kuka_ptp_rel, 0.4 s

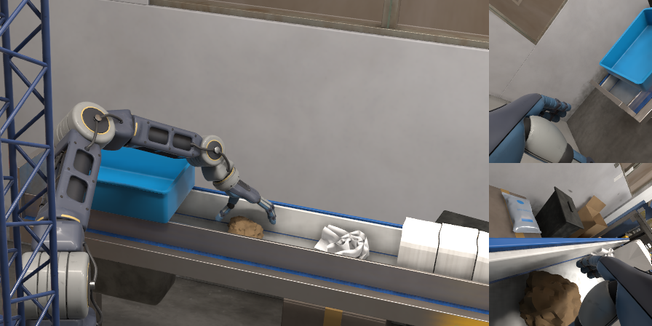R joints -23 61 -58 81 29 35 40, 818 -304 47, 0 0 -100, 42 -91 0, 81, tips 12 -24 95, 18 103 95, 3 104 97, -11 104 93. L joints 28 -5 -6 97 23 58 -42, 578 310 378, 0 0 -100, -100 0 0, 81, tips 13 10 103, 18 -89 104, 3 -89 105, -11 -90 102. Torso joints 346. Camera -878 -747 960, 89 24 -40, 28 -96 6

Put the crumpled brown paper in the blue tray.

R: PTP_REL {A1 0.76, A2 2.67, A3 1.80, A4 0.07, A5 0.76, A6 -2.25, A7 0.54}
